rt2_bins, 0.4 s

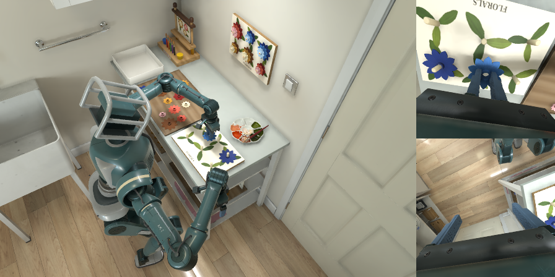R 330 -337 182, 0 1 -100, -1 100 1, 110. L 480 75 101, -1 0 -100, -15 99 0, 20. Base. Camera 56 -840 1335, 26 57 -78, 92 -39 2

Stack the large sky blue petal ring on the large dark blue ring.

0 128 128 128 128 128 128 0 146 87 128 128 127 127 218 128 128 128
